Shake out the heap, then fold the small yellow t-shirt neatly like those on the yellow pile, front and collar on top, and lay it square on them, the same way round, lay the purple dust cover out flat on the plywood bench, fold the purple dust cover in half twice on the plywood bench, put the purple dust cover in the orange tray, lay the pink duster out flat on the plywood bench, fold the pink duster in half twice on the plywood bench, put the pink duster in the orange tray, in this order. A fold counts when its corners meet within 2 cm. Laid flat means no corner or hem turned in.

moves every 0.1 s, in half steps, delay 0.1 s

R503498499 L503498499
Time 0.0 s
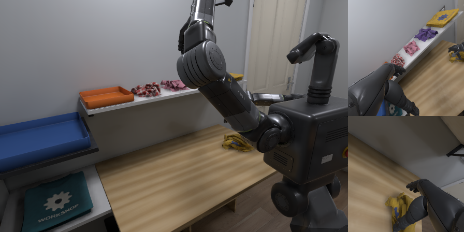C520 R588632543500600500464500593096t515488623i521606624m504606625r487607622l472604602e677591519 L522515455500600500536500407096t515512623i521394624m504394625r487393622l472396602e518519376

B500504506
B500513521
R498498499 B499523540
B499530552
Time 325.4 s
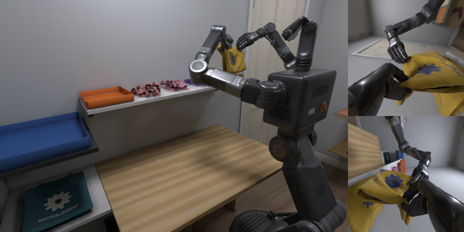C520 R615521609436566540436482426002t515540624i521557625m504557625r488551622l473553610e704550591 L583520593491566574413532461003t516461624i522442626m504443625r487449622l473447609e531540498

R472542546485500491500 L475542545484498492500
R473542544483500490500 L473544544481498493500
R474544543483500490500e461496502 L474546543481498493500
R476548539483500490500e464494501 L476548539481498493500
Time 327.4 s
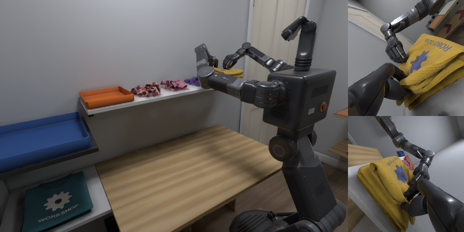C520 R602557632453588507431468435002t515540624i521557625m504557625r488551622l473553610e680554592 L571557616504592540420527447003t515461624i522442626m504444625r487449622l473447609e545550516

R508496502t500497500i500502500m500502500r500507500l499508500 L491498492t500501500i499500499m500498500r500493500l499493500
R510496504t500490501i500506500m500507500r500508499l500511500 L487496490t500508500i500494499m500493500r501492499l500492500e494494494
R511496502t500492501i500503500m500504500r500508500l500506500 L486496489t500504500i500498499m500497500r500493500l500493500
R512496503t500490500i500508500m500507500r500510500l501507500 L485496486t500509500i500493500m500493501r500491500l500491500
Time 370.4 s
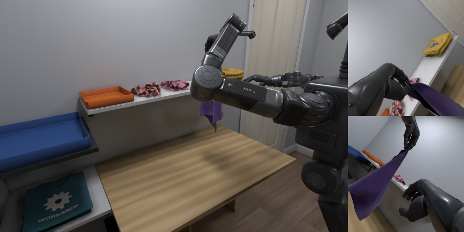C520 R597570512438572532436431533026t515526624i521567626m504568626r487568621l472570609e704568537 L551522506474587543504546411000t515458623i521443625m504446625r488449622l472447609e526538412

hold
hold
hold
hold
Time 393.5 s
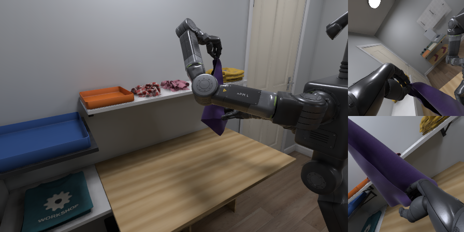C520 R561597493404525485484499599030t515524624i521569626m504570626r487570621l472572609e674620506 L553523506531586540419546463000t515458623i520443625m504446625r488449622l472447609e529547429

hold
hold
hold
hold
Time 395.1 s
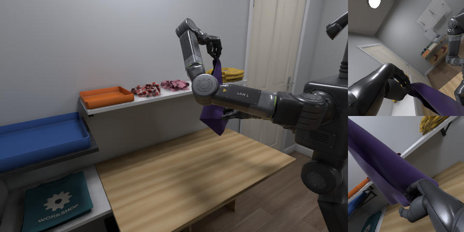C520 R561597493404525485484499599030t515524624i521569626m504570626r487570621l472572609e674620506 L553523506531586540419546463000t515458623i520443625m504446625r488449622l472447609e529547429

hold
hold
Rt500502500i500497500m500497500r500498500l500498500
Rt501504499i500497499m500498499r500493500l500493500
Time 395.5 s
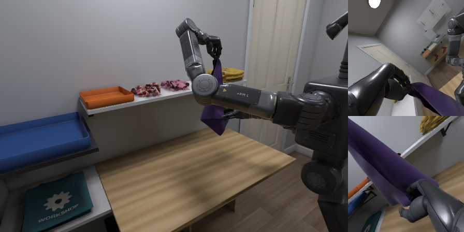C520 R561597493404525485484499599030t515524624i521569626m504569626r487570621l472572609e674620506 L553523506531586540419546463000t515458623i520443625m504446625r488449622l472447609e529547429

Rt500502500i500498500m500498500r500499500l500498500
Rt500504499i500498499m500499499r500495500l500496500
Rt501508498i500496499m500497499r500496500l500496500
Rt500502500i500497500m500496500r500498500l500498500
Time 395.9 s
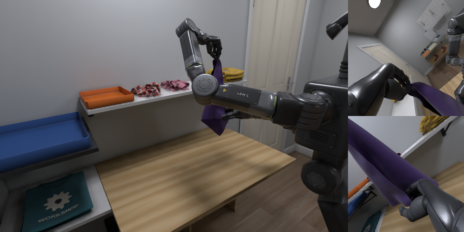C520 R561597493404525485484499599023t515528624i521566625m504567625r487565622l472567609e674620506 L553523506531586540419546463000t515458623i520443625m504446625r488449622l472447609e529547429

Ri500500501m501500500r500498500l500498500
Rt500504500i500498500m500499500r500498500l500498500
Rt500500501i500499500m500499500r500501500l500501500
Rt500503499i500497499
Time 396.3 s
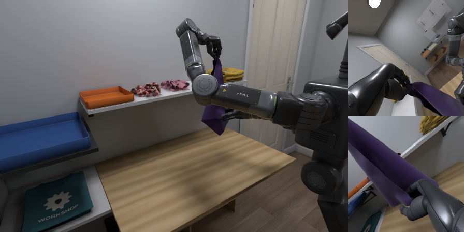C520 R561597493404525485484499599017t515532623i521563625m504565625r487562622l472564609e674620506 L553523506531586540419546463000t515458623i520443625m504446625r488449622l472447609e529547429

Rt500498501i500500501m500500501r500499500l500499500
Ri500501500r500496500l500497500
Rt500503500i500499500m500499500l500496500
Rt500500501i500498500m500498500r500499500l500499500
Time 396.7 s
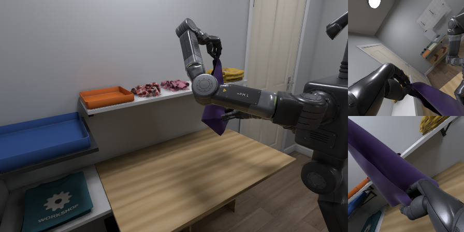C520 R561597493404525485484499599017t515531624i521563625m504564626r487561622l472563609e674620506 L553523506531586540419546463000t515458623i520443625m504446625r488449622l472447609e529547429

Rt500503500
Rt500508498i500495499m500497499
Rt500503500i500497500m500496500r500498500l500499500
Rt500503500i500496500m500495500r500495500l500495500
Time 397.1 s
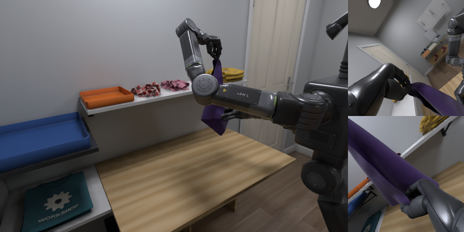C520 R561597493404525485484499599008t515537623i521559625m504561625r487560622l472562609e674620506 L553523506531586540419546463000t515458623i520443625m504446625r488449622l472447609e529547429

Rt500501501i500497500m500496500
Rt500503500i500495500m500495500r500495500l500495500
Rt500503500i500496500m500495500r500495500l501495500
Rt500504500i500496500m500495500r500495500l500495500
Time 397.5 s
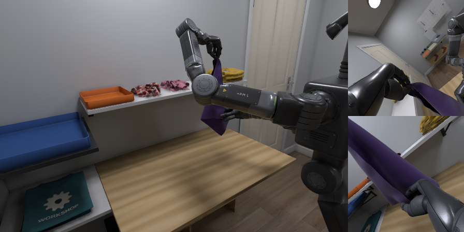C520 R561597493404525485484499599001t515539624i521555625m504556625r487555622l472557609e674620506 L553523506531586540419546463000t515458623i520443625m504446625r488449622l472447609e529547429

Ri500495500m500495500r500494500l500495500
Rt500505500i500494499m500495500r500495500l500495500
Rt500507500i500493499m500495500
Rt500507499i500495498m500498499
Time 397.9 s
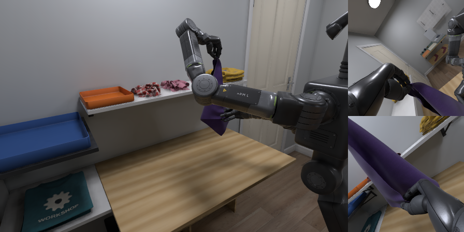C520 R561597493404525485484499599000t515539626i521553626m504550626r487548622l472550609e674620506 L553523506531586540419546463000t515458623i520443625m504446625r488449622l472447609e529547429

Rt500511496i499492497m500497498
Rt501520493i498487495m501493497
Rt502525491i498486495m501492497
hold
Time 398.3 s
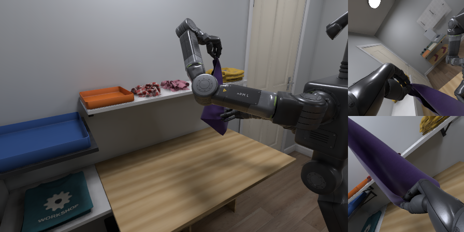C520 R561597493404525485484499599000t515539626i521551626m504548626r487547622l472549609e674620506 L553523506531586540419546463000t515458623i520443625m504446625r488449622l472447609e529547429

hold
hold
hold
hold
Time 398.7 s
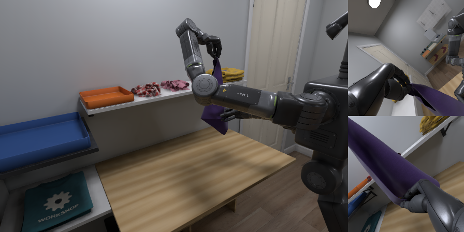C520 R561597493404525485484499599000t515540626i521552626m504548626r487547622l472549609e674620506 L553523506531586540419546463000t515458623i520443625m504446625r488449622l472447609e529547429

hold
hold
hold
R516498508500498496500 L505500496496494500500
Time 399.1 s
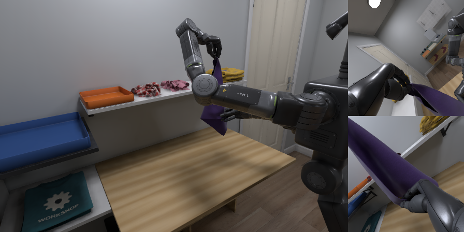C520 R561597493404525485484499599000t515540626i521552626m504548626r487547622l472549609e674620506 L553523506531586540419546463000t515458623i520443625m504446625r488449622l472447609e529547429

R533496518502494489500 L507502493491488499500
R551494528504492486500e544472548 L508506491487480499500
R561492535504490482500 L509510489482476498500
R564492537505490480500 L510512487480476497500
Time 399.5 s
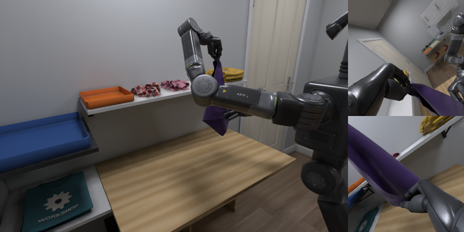C520 R568597497407533482480499598000t515540626i521552626m504548626r487547622l472549609e679618511 L553524504528589537424544452000t515458623i520443625m504446625r488449622l472447609e528547427

R563490536504488479500 L510514487480476497500
R561490535504488479500e558452547 L510514487482474498500
R557490533505488480500e557448544 L508516486482474498500
R556490532507490481500e553448539 L510518487482474496500
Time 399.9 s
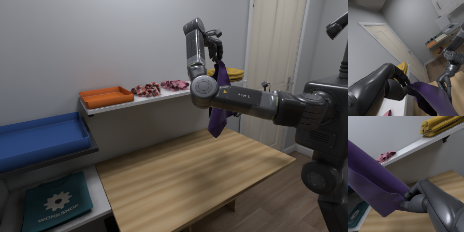C520 R580596505415547476473500596000t515541626i521552626m504548626r487547622l472549609e691609521 L555528502523593529435537433000t515458623i520443625m504446625r488449622l472447609e526547422

R555488529507490481500 L510520487484474492500
R555484529508492479500 L509522485485474491500
R554482526508492479500 L509522485486474489500
R551482524508490479500 L509526485486474489500
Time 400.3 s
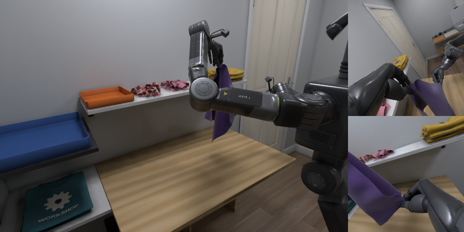C520 R592594511424559473467499594000t516541626i521552626m504548626r487547622l472549609e702599528 L556532499524595522451531419000t515458623i520443625m504446625r488449622l472447609e525548416

R551480524508490479500 L509528485486474489500e493502465
R549478523508490479500 L509530485486474489500
R549478520508492479500 L510530483486474489500
R549478520508490479500 L510532483486474489500
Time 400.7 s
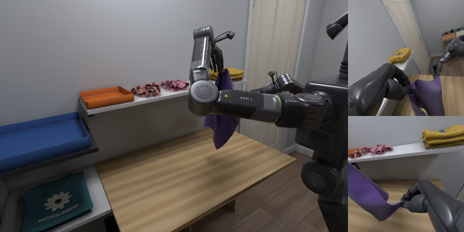C520 R602591516435571472460500592000t516541626i522553626m504548626r487547622l472549609e710589531 L557539496528595517469526408000t515458623i520443625m504446625r488449622l472447609e523549409

R547476519508490479500e534450509 L509532485486474489500
R545474518509492482500 L511534486486474489500
R545474518509492482500 L511536486488474488500
R543474517509492482500 L513538487491474488500
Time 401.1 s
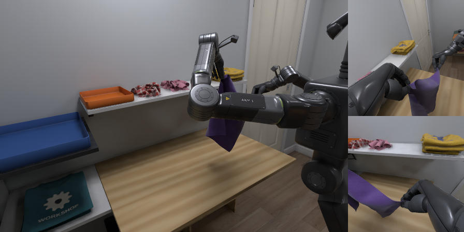C520 R612587520448581473455500589000t515541626i522553626m504548626r487547622l472549609e717580533 L559546493533594513489517402000t515458623i520443625m504446625r488449622l472447609e522551403

R543472517511492481500 L514540488491472488500
R541470513511492481500 L519542488491472488500
R541468513511492481500 L521544489491472488500
R541466513510492483500 L524548491491472488500
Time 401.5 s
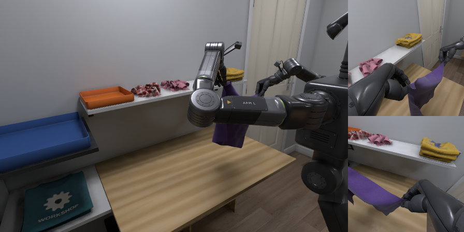C520 R620581523460589477450500586000t515542626i522553626m504548626r487547622l472549609e721573534 L562555491539591514510511401000t515458623i520443625m504446625r488449622l472447609e522554397

R541466513510492483500 L525550494491472488500
R540464511510492483500 L526552495492472486500
R536464510510492483500 L526552495492474486500
R528470508508494486500 L521542496495478490500
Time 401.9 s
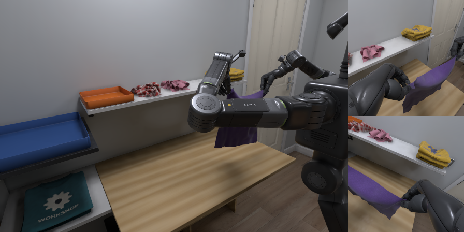C520 R629575526473594482445500583000t515542626i522553626m504548626r487547622l472549609e724566533 L567566490544588517530503405000t515458623i520443625m504446625r488449622l472447609e522556393

R520478505506496490500 L515528498496484495500
R512488500 L508514498498492496500
R504494500
L501498498500500500500
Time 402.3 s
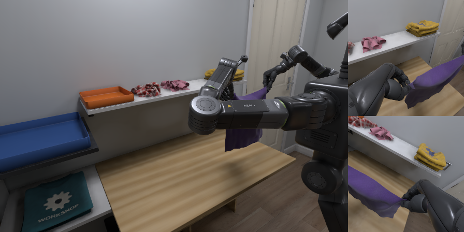C520 R633571527479597485443500582000t515542626i522553626m504548626r487547622l472549609e724562534 L570571490546587519539499408000t515458623i520443625m504446625r488449622l472447609e522558392

hold
hold
hold
hold
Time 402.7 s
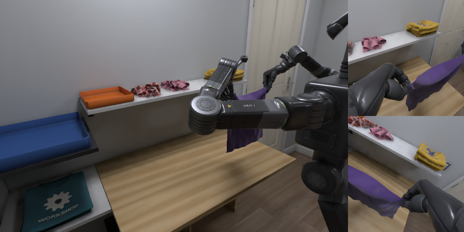C520 R632571527479597485443500582000t515542626i522553626m504548626r487547622l472549609e724562534 L570571490546587519539500408000t515458623i520443625m504446625r488449622l472447609e522558392

hold
hold
hold
hold
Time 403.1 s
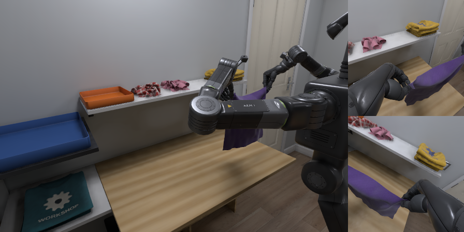C520 R632571527479597485443500582000t515542626i522553626m504548626r487547622l472549609e724562534 L570571490546587519539500408000t515458623i520443625m504446625r488449622l472447609e522558392

hold
hold
hold
hold
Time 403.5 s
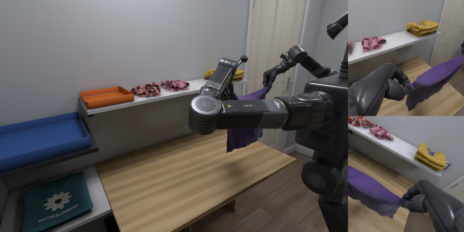C520 R632571527479597485443500582000t515542626i522553626m504548626r487547622l472549609e724562534 L570571490546587519539500408000t515458623i520443625m504446625r488449622l472447609e522558392

hold
hold
hold
hold
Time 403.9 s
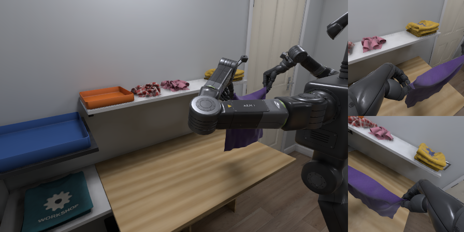C520 R632571527479597485443500582000t515542626i522553626m504548626r487547622l472549609e724562534 L570571490546587519539500408000t515458623i520443625m504446625r488449622l472447609e522558392

hold
hold
hold
hold
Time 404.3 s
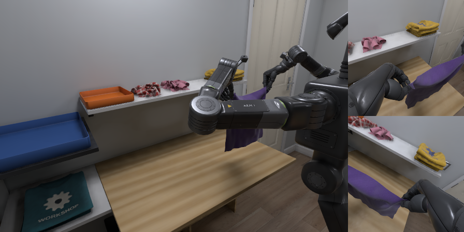C520 R632571527479597485443500582000t515542626i522553626m504548626r487547622l472549609e724562534 L570571490546587519539500408000t515458623i520443625m504446625r488449622l472447609e522558392

hold
hold
R510504487498496496500 L507504488496500500500
R517510475495494492500 L514512473491502499500
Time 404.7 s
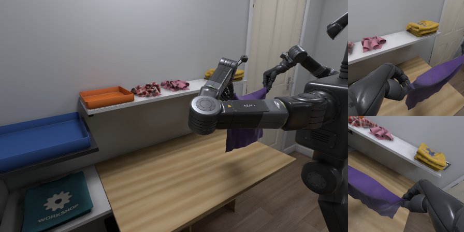C520 R633571527479597485443501582000t515542626i522553626m504548626r487547622l472549609e724562534 L570571490546587519539499408000t515458623i520443625m504446625r488449622l472447609e522558392

R526520462493492489500 L522520460486504501500
R531526453491490485500 L526526450483506501500
R534530453490488482500 L528530449481506500500e502494482
R531532453491488485500 L527532451481506500500
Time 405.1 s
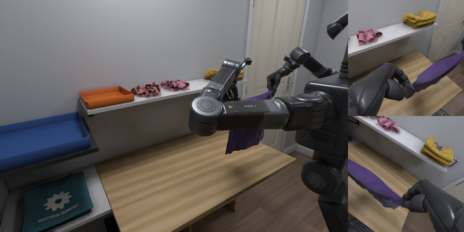C520 R638576519489597478438510578000t515542626i522553626m504548626r487547622l472549609e726563533 L574576481546588509536490407000t515458623i520443625m504446625r488449622l472447609e522558390

R529534452489492487500 L529534452481506500500
R530538450491496488500 L532538452483504501500
R531540449491498488500e512502496 L533540450485502502500
R531542449491498488500 L533544450485502502500
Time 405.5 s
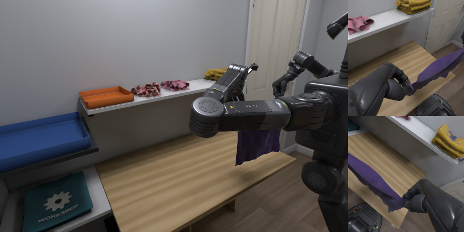C520 R645584509499596472436521574000t515542626i522553626m504548626r487547622l472549609e728564532 L580584471546589496533479408000t515458623i520443625m504446625r488449622l472447609e522557387

R525544459491498488500 L527544460486502501500
R517550473493498489500 L518548474486502501500
R505558491494500491500 L508556491487502502500
R496562507495500492500 L499562506489502503500
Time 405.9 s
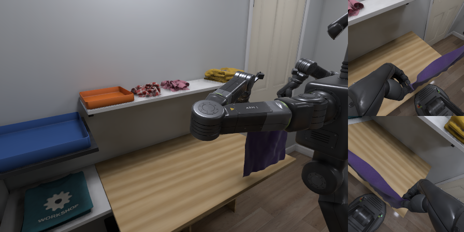C520 R649594501507594467437530572000t515542626i522553626m504548626r487547622l472549609e729566532 L585594463545588487533470410000t515458623i520443625m504446625r488449622l472447609e522559386

R490560517 L491562518492502505500
R486556522499498497500 L485558524495502504500
R482550529 L481548531498502503500t501497499i500504499
R478544536503500499500 L480542537501500503500t501495498m500501499
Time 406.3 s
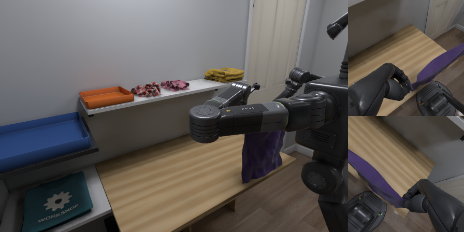C520 R647606505511593465438534571000t515542626i522553626m504548626r487547622l472549609e730573531 L583606466543588481532466412000t515458623i520443625m504446625r488449622l472447609e522564390

R473538544504500500500 L475538545502500504500t501497499e499510528
R469536551503500502500 L470536550504500505500
R468534553503500502500 L468534553504502505500t501495499i500504499
R470536552503500502500 L469536551502502504500t502493498i500505499m500501500
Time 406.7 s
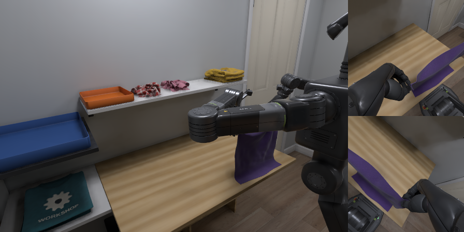C520 R641615515510594466438533571000t515542626i522553626m504548626r487547622l472549609e728578530 L577614476541590482532468411000t515458623i521444625m504447624r488449622l472447609e522566395

R473538549505500503500 L473538549502500504500t502491497i500506498
R473538544505500503500 L476538544504500505500t502490496i500508498m500502500r500501500
R475540541505500503500 L475538541504500505500t502488495i499509497m500503499l500501500
R475540541505500503500 L474540543504500505500
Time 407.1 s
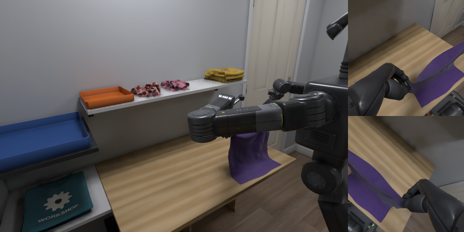C520 R635623525510594468437530572000t515542626i522553626m504548626r487547622l472549609e725582531 L571623486538591483532470410000t515457623i521444625m504448624r488449622l472447609e522570401

R475540541505500503500e486512501 L474540543504500505500t501493498i499506498m500501500
R474540543505500503500 L476542544506500506500t502495498i500505498
R476542544505500503500 L475540541t502493498i500506498
R475542541505500503500 L476542539505500503500t502494498r500501500l500501500
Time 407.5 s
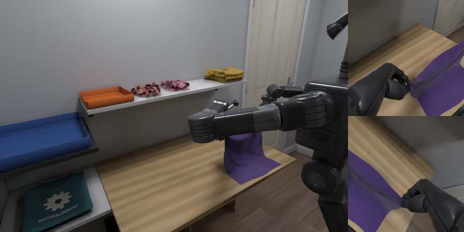C520 R629632534508595471436527572000t515542626i522553626m504548626r487547622l472549609e721584531 L565632496535592486533473409000t514457623i521444625m504448624r488450622l472448609e523574407

R478542540505500503500 L475540541505500503500t501496499i499505498
R475542541 L475544541504500505500t502494498i499506498e509516531
R477542542503500502500 L477542542t501496499i499505498e510514534
R476542539503500502500 L478542540502500504500t502494498i500506498e511516535
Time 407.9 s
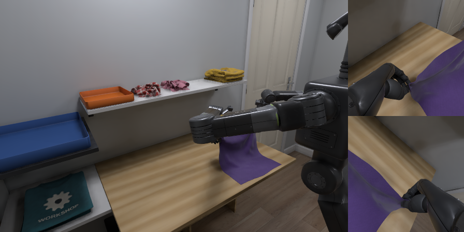C520 R624641543507596473436525573000t515542626i522553626m504548626r487547622l472549609e717588531 L560641504533593487533476409000t514457623i521443625m504448624r488451622l472449609e525578413

R476544539504500500500 L476544539502500504500t502493497i500507497
R476544539504500500500 L476544539502500504500t502491496i500508497m500502499
R476544539503500502500 L476544539502500504500t502489496i499509497
R478544540503500502500 L478544540502500504500t502488495i499510497m500503499
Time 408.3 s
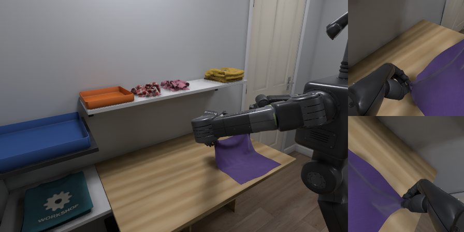C520 R619650551507597475436523573000t515542626i522553626m504548626r487547622l472549609e710592530 L555650513531594488533477408000t515456623i522444625m504449624r488451622l472449609e528582420

R478544540 L478544540502500504500
R477544538504500500500 L478542540502500504500
R477546538 L476544539501500505500t502488495
R477546538 L477546538500500504500
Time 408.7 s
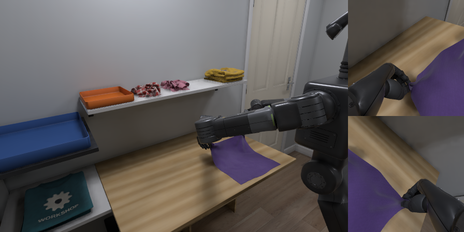C520 R614660560506597477435522573000t515542626i522553626m504548626r487547622l472549609e703596529 L550660522529595489533479408000t514456623i522444626m504449624r488451622l472449609e532587428

R476546539 L479546539500500504500
R476544539503500499500 L478544540500500504500
R475542541 L478542540500502504500
R475538541504500498500 L475538541499502506500
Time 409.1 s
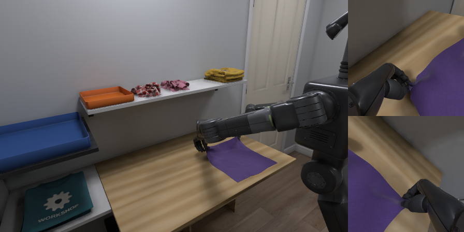C520 R609670568507597478435522573000t515542626i522553626m504548626r487547622l472549609e692599528 L545670530527595488533479408000t514456623i522444626m504449624r488451622l472449609e539592437

R480528532 L480530532499500506500t503488495
R484518523 L486520522499500506500
R493508512 L494508510
R499500502503500499500 Lt502493498i499507498m500501500
